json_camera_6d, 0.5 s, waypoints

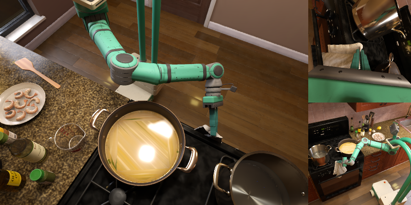R 270 136 832, 4 100 7, -61 8 -79, 5. Camera 1900, 2 -48 -88
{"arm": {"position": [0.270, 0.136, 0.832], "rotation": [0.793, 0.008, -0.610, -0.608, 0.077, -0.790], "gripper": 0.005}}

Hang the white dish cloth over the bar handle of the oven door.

{"arm": {"position": [0.311, 0.118, 0.971], "rotation": [0.800, 0.015, -0.599, -0.599, 0.074, -0.798], "gripper": 0.000}}
